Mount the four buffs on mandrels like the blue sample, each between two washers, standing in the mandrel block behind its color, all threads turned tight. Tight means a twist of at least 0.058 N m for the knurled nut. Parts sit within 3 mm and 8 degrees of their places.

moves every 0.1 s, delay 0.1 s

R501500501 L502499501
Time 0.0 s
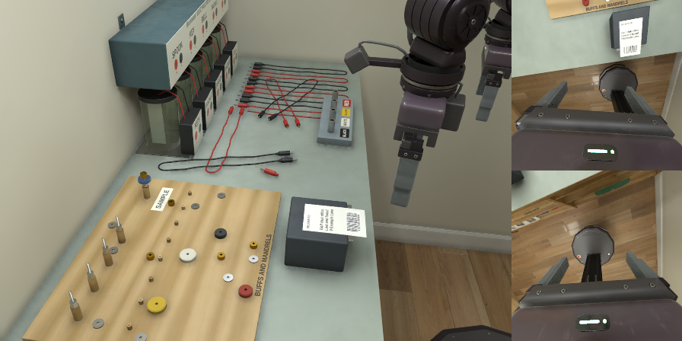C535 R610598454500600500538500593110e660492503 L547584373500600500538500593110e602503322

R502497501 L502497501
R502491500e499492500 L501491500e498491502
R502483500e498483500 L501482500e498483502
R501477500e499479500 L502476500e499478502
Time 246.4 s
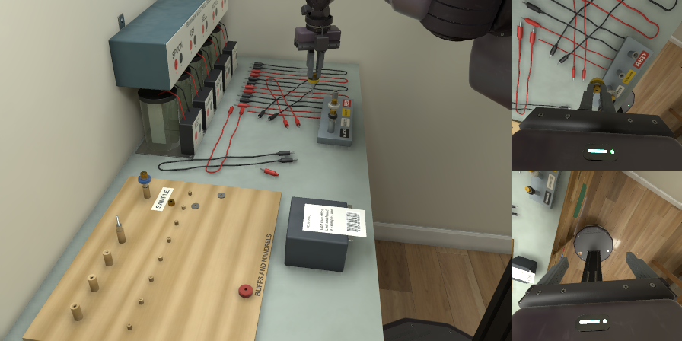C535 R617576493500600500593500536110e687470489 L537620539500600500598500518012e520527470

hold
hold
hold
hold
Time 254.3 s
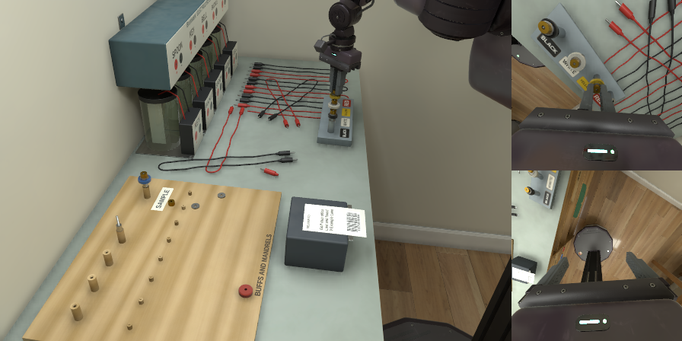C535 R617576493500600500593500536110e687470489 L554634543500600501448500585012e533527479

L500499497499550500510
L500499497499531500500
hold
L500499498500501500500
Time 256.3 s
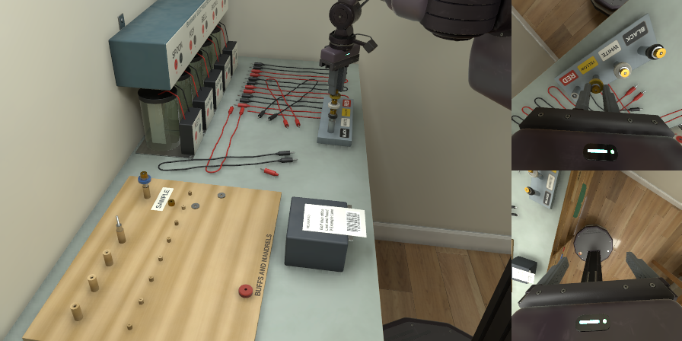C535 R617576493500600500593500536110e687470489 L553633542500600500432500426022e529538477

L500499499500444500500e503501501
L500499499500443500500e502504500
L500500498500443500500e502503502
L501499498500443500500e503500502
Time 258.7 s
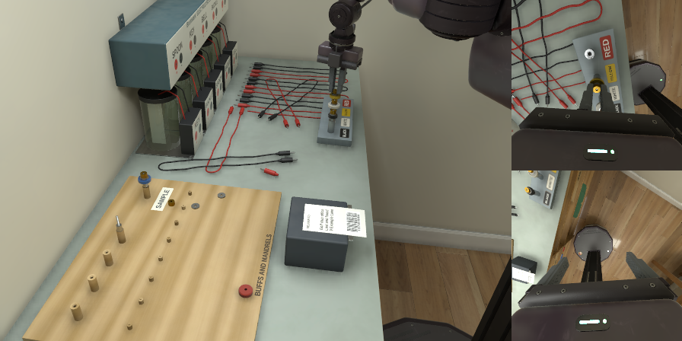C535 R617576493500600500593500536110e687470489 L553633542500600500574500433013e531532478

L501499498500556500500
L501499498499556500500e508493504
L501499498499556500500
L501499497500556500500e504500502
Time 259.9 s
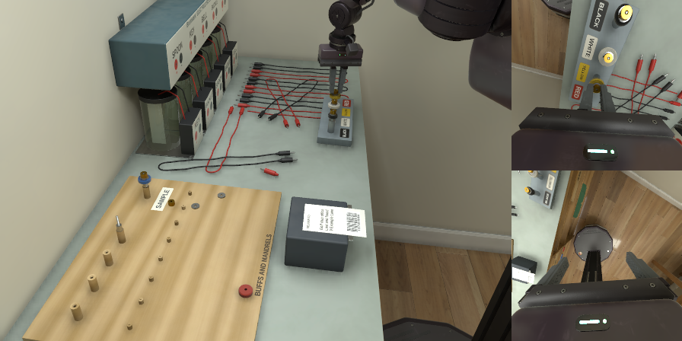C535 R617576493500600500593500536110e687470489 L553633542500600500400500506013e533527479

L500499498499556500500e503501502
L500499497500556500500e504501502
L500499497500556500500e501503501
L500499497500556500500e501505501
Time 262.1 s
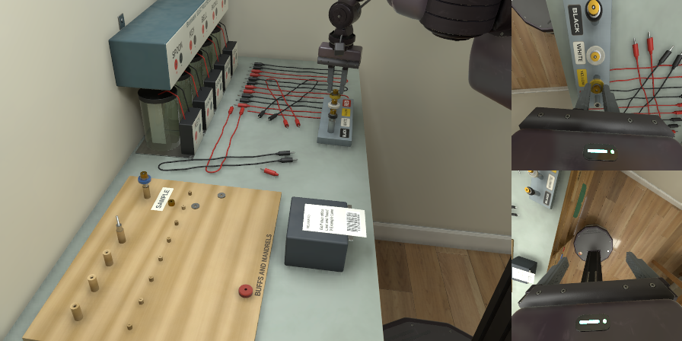C535 R617576493500600500593500536110e687470489 L553633542500600500402500521022e530535477

L500499499500444500500e502505502
L501500498500444500500e503498502
L501499498500444500500e503499503
L500499499500444500500e503501503
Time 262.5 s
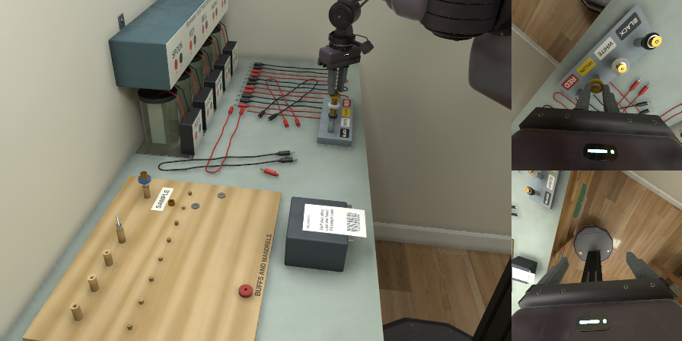C535 R617576493500600500593500536110e687470489 L554633542500600500421500439022e529537477

L500499499500444500500e503501503
L501500498500444500500e502503502
L500499499500444500500e502503502
L500499499500445500500e503500502
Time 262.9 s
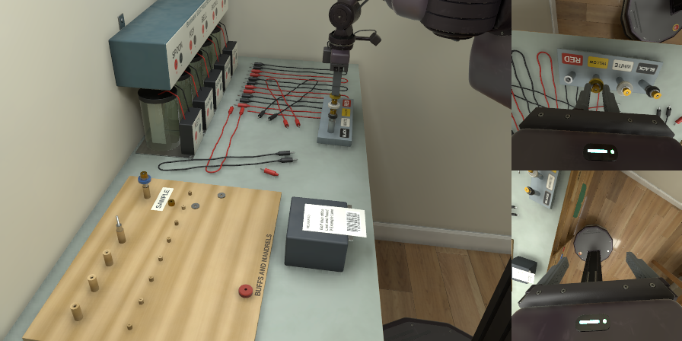C535 R617576493500600500593500536110e687470489 L553633542500600500495500400022e529538477

L501498499500444500500e503501501
L501499499500444500500e504500503
L500500498499444500500e505500503
L500499498500444500500e502502502
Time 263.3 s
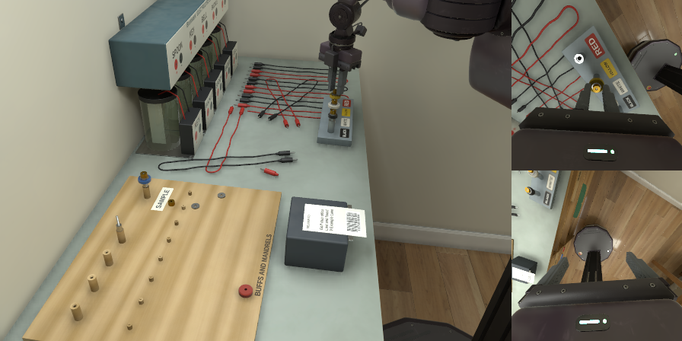C535 R617576493500600500593500536110e687470489 L553633542500600500572500430022e529537477

L500499499500444500500e502503500
L500499499500444500500e503502501
L501499498500444500500e503501502
L501499498500448500478
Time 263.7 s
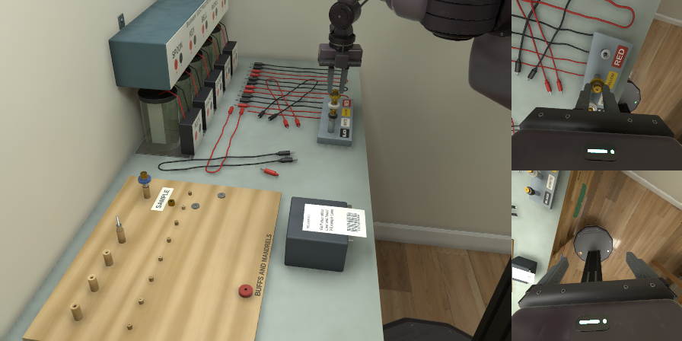C535 R617576493500600500593500536110e687470489 L553633542500600500600500509022e530538477

L501499499500468500500
L500500498500489500500
L500499499
L500499499500504500500
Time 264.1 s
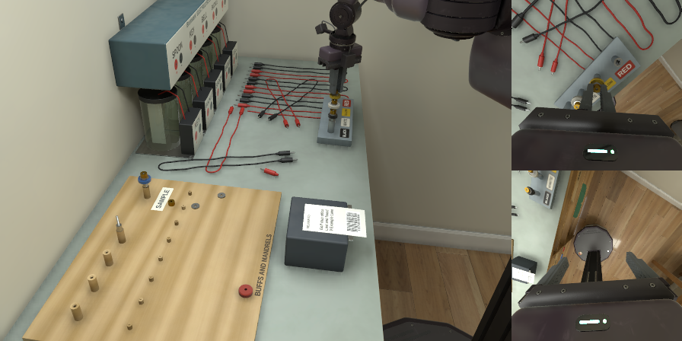C535 R617576493500600500593500536110e687470489 L554633542500600500588500547012e529540477

L500499499500524500500
L500499498500545500500
L500499498500555500500e505488504
L500499498500556500500
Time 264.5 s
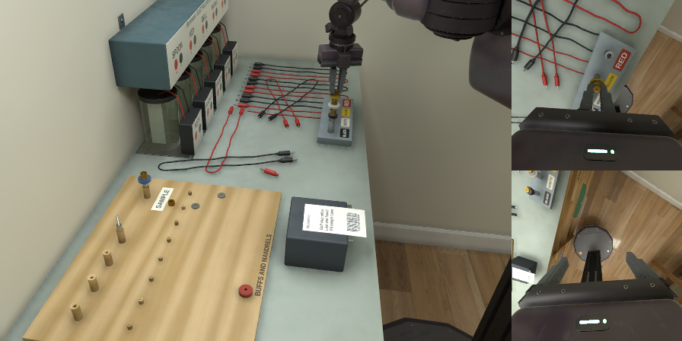C535 R617576493500600500593500536110e687470489 L554633542500600500600500502012e530538477

L500499498500556500500
L501499498500556500500e507487504
L501499498500556500500
L501499498500556500500
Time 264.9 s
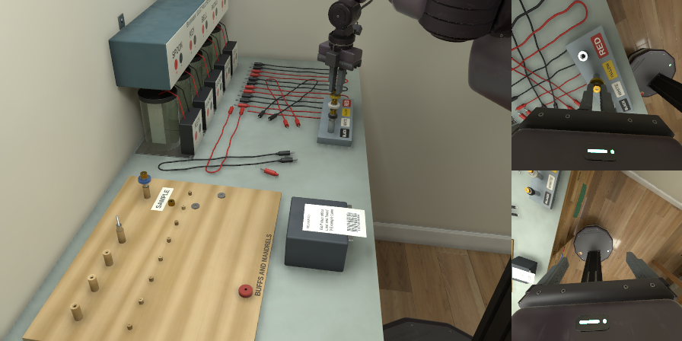C535 R617576493500600500593500536110e688471489 L553633542500600500567500425012e531532478

L501499498500555500500
L501499498500555500500e503499502
L501499498500556500500
L501499498500556500500e504500502
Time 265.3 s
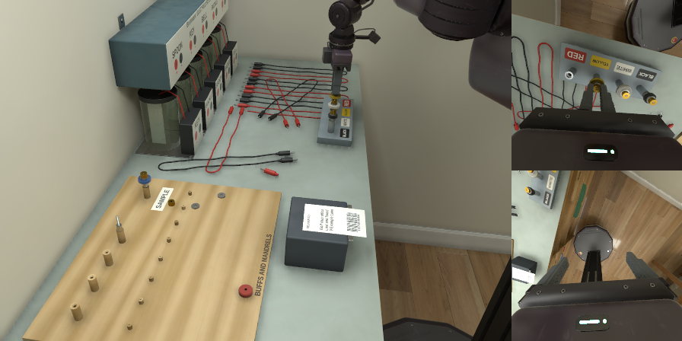C535 R617576493500600500593500536110e687470489 L553633542500600500488500401012e533528479

L501499497500556500500e502503501
L501499497500556500500e501504501
L501499497499556500500e503502502
L501499497499556500500e503503502
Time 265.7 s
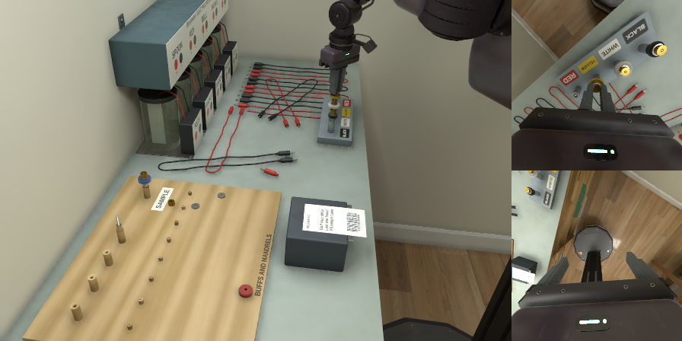C535 R617576493500600500593500536110e687470489 L553633543500600501416500445012e533527479

L501499497500556500500e504501502
L500499497500556500500e504500502
L500499497499556500500e503503502
L500499497499556500500e500506501
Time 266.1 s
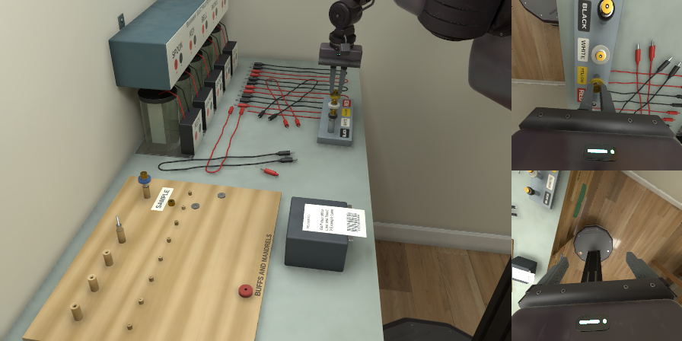C535 R617576493500600500593500536110e688470489 L554633543500600501404499528012e533526479

L500499497500556500500e501504501
L500499497500556500500e504500502
L500499497499555500500e503502502
L500499497499551500510e503504502
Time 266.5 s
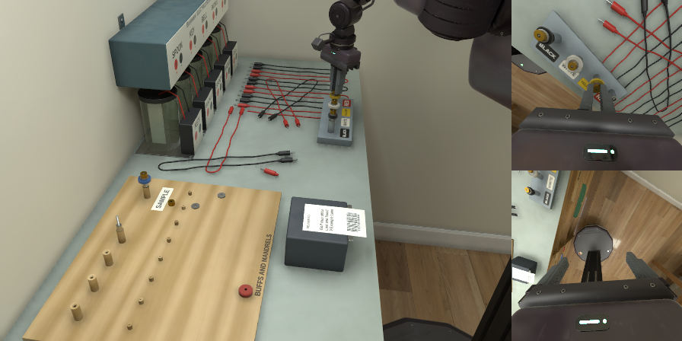C535 R617576493500600500593500536110e687470489 L554633542500600501468499595012e533527479

L500499498499532500500
L500499498500511500500
hold
hold
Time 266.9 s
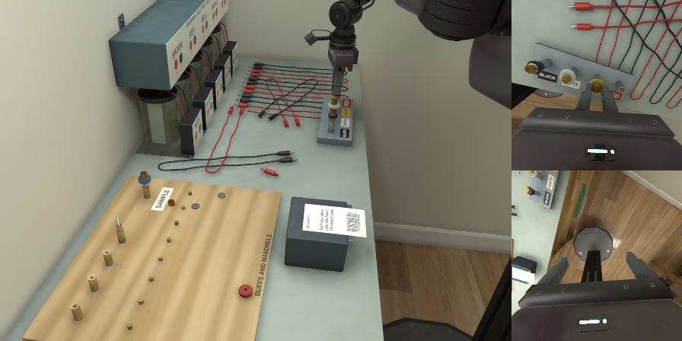C535 R617576493500600500593500536110e687470489 L554633542500600500496499600022e533527479

hold
L500500499499496500500
L500500499500476500500
L500499499500455500500
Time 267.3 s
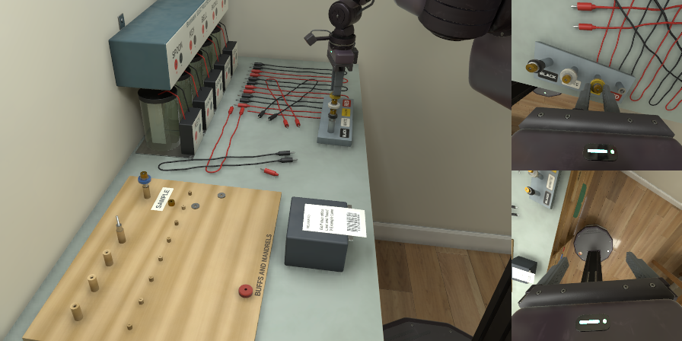C535 R617576493500600500593500536110e687470489 L554633542500600500489500599022e534527479

L500499498500446500500
L500499498500444500500
L500499498500444500500
L501500499500444500500
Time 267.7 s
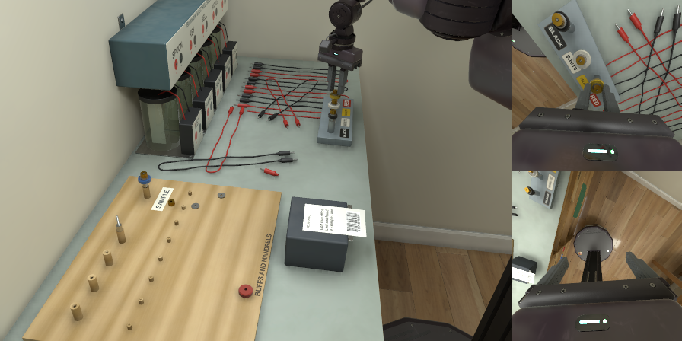C535 R617576493500600500593500536110e687470489 L553633542500600500419500559022e531533478

L500500499500444500500
L500499499500444500500e501508500
L500499499500445500500e503500501
L501499499500445500500e504499503
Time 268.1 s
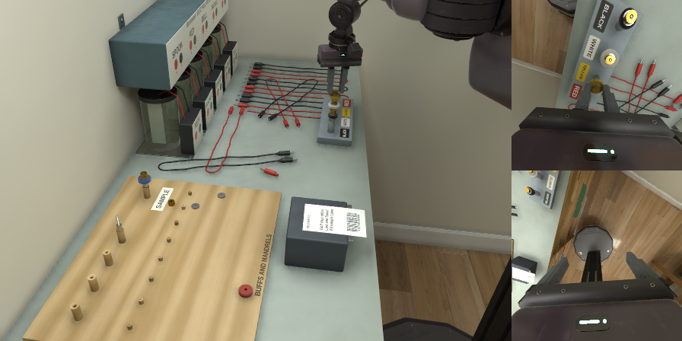C535 R617576493500600500593500536110e687470489 L553633542500600500403500477022e530538477

L501499498500444500500e502501501
L501499498500444500500e502500502
L500499499500444500500
L500499499500444501500e504502503
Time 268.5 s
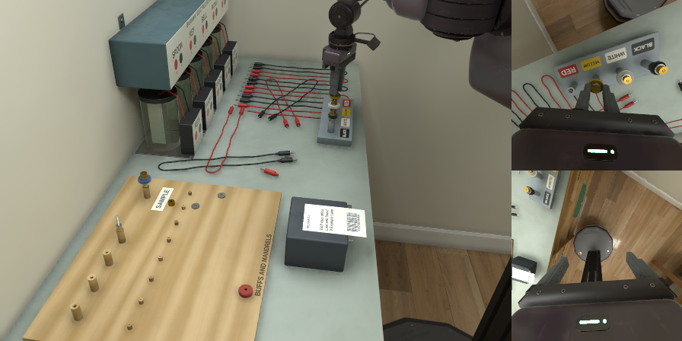C535 R617576493500600500593500536110e687470489 L554633542500600500453500412022e529537477

L500500498500444500500e503497503
L501499499500444500500
L500499499500444500500e503502502
L501499498500444500500e503499502
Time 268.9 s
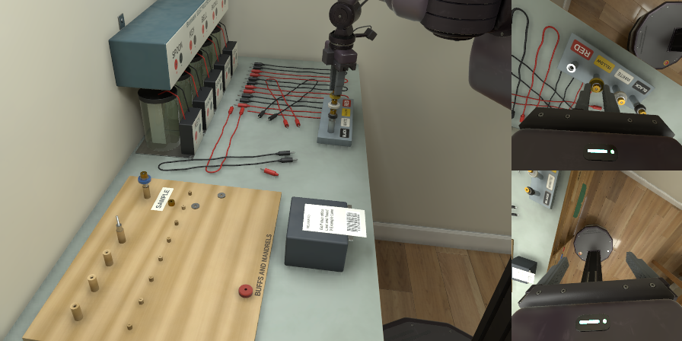C535 R617576493500600500593500536110e687470489 L553633542500600500537500407022e529538477

L501499498500445500500e503500502
L500499499500445500500e503502501
L500499499500444500500e503502501
L501500498500444499500e502502502
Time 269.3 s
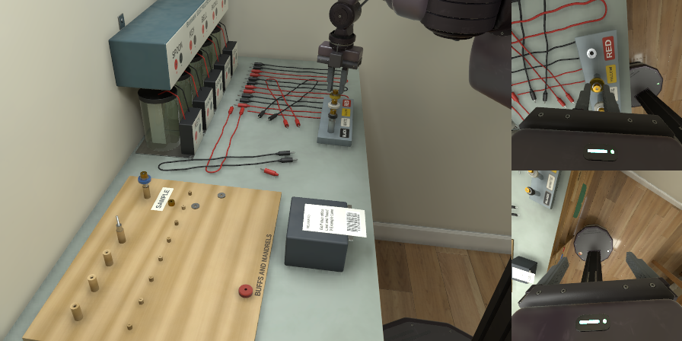C535 R617576493500600500593500536110e687470489 L553633542500600500594500466022e530538477

L500499499500444499500e502500502
L500499499500448500478
L501499498500468500500
L500499498500489500500
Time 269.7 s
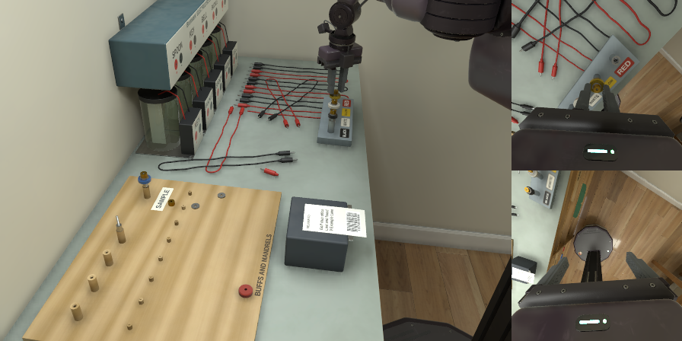C535 R617576493500600500593500536110e687470489 L554633542500600500590500543022e529539477

hold
hold
hold
hold
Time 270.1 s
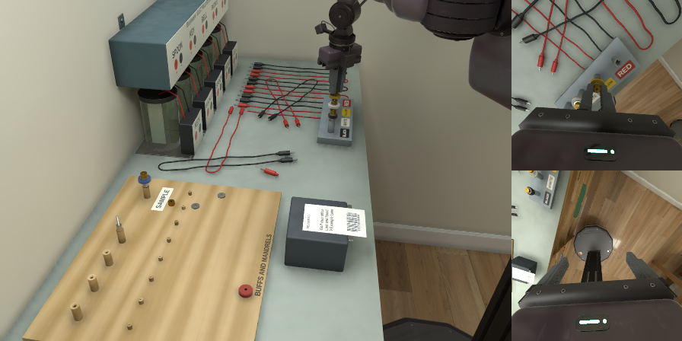C535 R617576493500600500593500536110e687470489 L553633542500600500588500547013e529539477

hold
L500499499500524500500e505492502
L500499499500548500500
L501500498500555500500
L501499498500555500500
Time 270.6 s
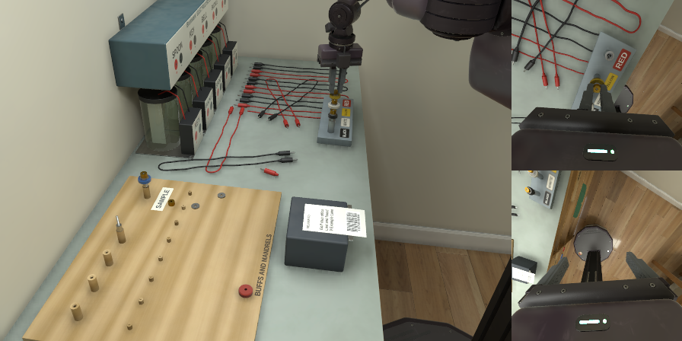C535 R617576493500600500593500536110e687470489 L553633542500600500600500502013e530536477

L501499498500556500500e507487504
L501499498500556500500
L501499498500555500500e509486504
L501499498500556500500
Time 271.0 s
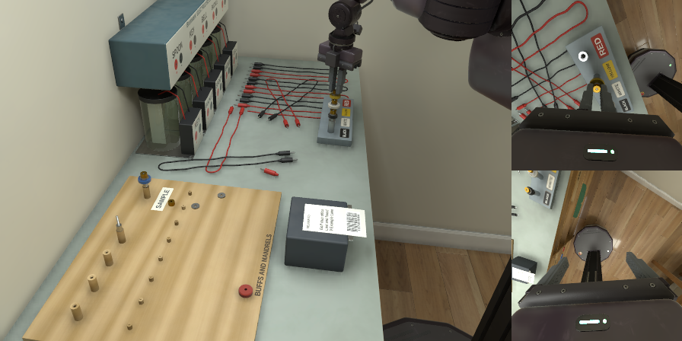C535 R617576493500600500593500536110e687470489 L553633542500600500567500426013e532531478

L501499498500556500500e504496502
L501499497500556500500e501504501
L501499497500556500500e501503501
L501499497499555500500e503502502
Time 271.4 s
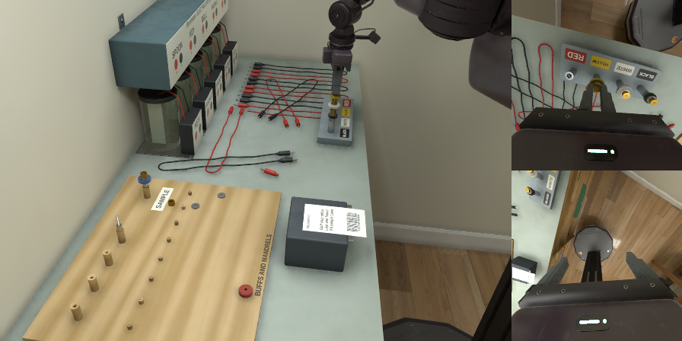C535 R617576493500600500593500536110e687470489 L553633543500600501487501401013e533527479

L500499497499556500500e503503502
L500499497500556500500e501504501
L500499497500556500500e504501502
L500499497500556500500e504501502
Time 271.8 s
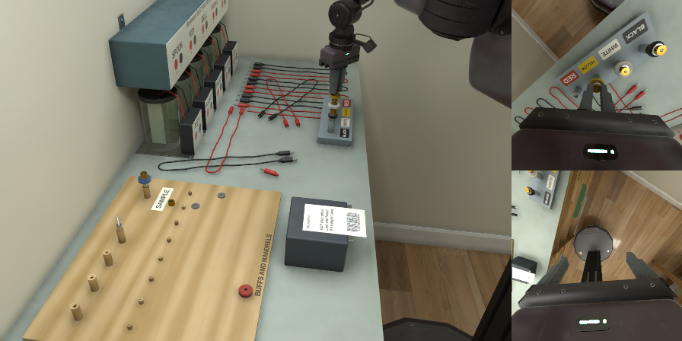C535 R617576493500600500593500536110e687470489 L553633543500600501416500445013e533527479

L500499497500556500500e503504502
L500499497500555501500e503503502
L500500497500555500500e504502502
L500500497499556500500e503504502
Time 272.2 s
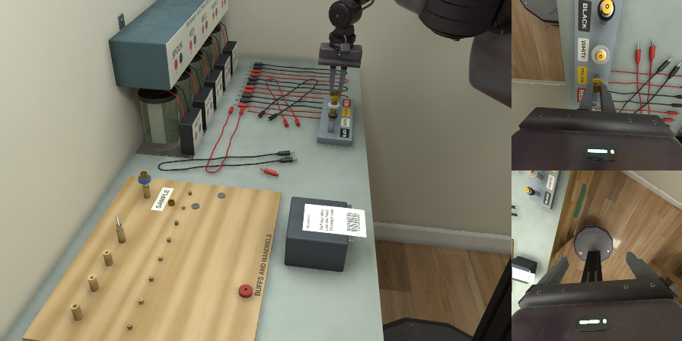C535 R617576493500600500593500536110e687470489 L554633543500600501404500528013e533527479

L500499497499556500500e503503502
L500499497500555500500e504501502
L500499497500555500500e504502502
L500499497500552500510e504500502
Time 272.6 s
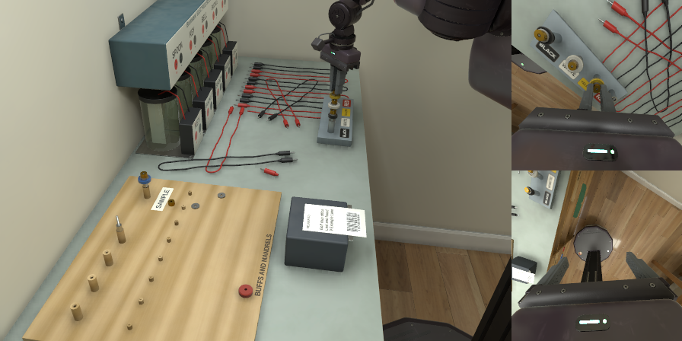C535 R617576493500600500593500536110e687470489 L554633542500600501458499591013e533527479

L500499497499532500509
L500499498499511500500
hold
L500499499500495500500
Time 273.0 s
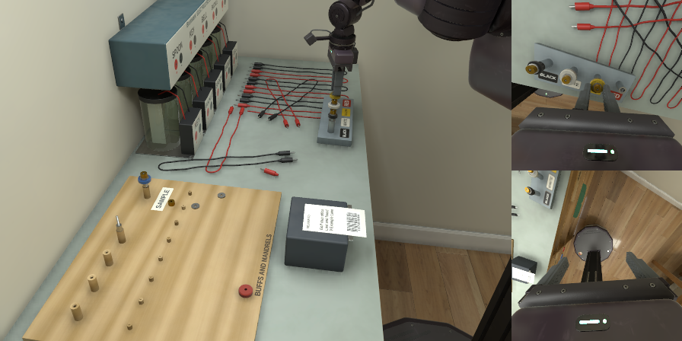C535 R617576493500600500593500536110e687470489 L554633542500600500497500600022e534526479

L500500499500475500500
L500500499500455500500
L500499498500446500500
L500499498500444500500
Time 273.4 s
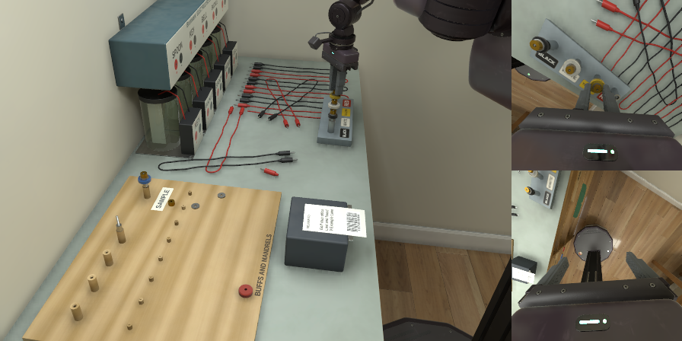C535 R617576493500600500593500536110e687470489 L554633542500600500452500588022e533529479

L500499499500444500500
L500499499500444500500
L500500499500444500500
L500500499500444500500e501510502
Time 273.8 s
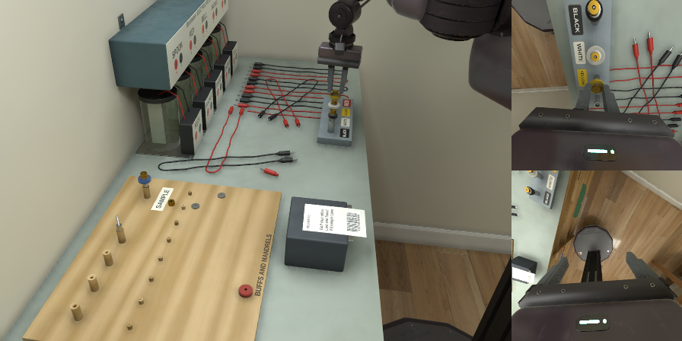C535 R617576493500600500593500536110e687470489 L553633542500600500402500520022e530535477

L500499499500444500500e502504501
L501499499500444500500e503502502
L501499498500445500500e503501503
L501499498500444500500e503501503
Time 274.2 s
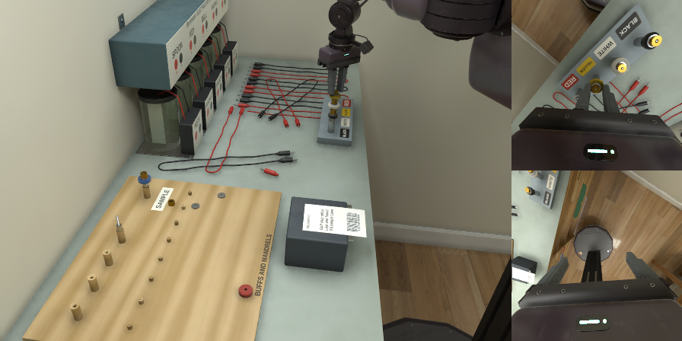C535 R617576493500600500593500536110e687470489 L553633542500600500421500439022e529538477

L500499499500444500500e503501502
L500500499500444500500e504499504
L501499499500445500500
L501498498500444500500e502503502
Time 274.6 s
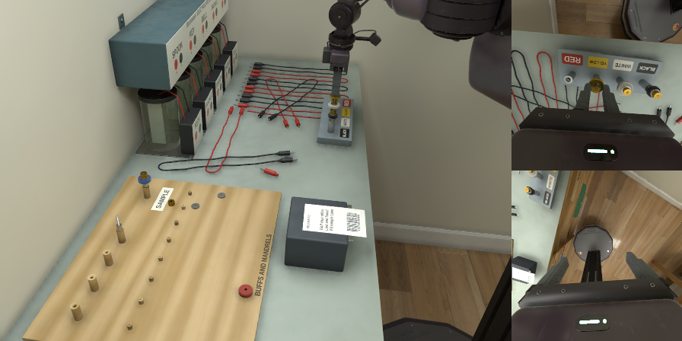C535 R617576493500600500593500536110e687470489 L553633542500600500494500400022e530537477

L500500498500444500500e503501502
L500499499500444500500e504499503
L501499499500444499500e503498502
L501499499500444500500
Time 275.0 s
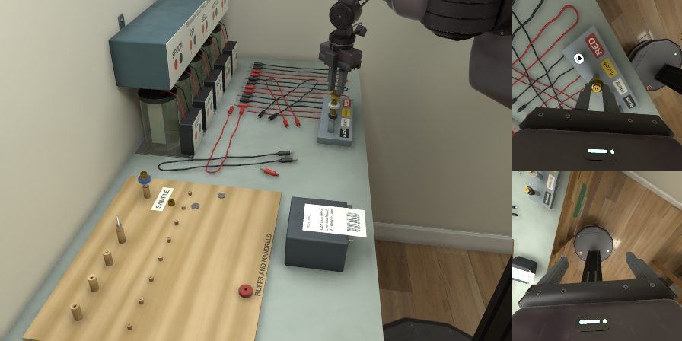C535 R617576493500600500593500536110e687470489 L553633542500600500572500430022e530537477

L500499498500444500500e501504500
L500499498500444499500e502498503
L500499498500444500500
L500499499500448500478
